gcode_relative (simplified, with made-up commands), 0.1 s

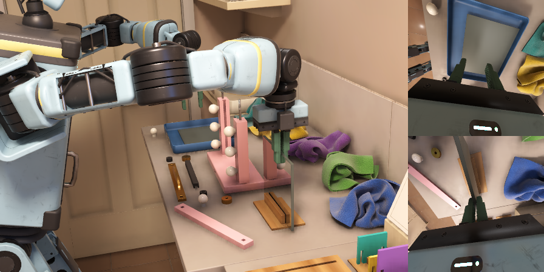R 551 -305 155, 0 -1 -100, 100 -1 0, 6. L 468 306 123, 1 0 -100, 100 -2 1, 45. Base. Camera 186 -1296 586, 18 92 -33, 97 -21 -6

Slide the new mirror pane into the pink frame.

T1 G91 G1 X0.6 Y0.6 Z11.6 A0.0 B0.0 C0.0 S0.2
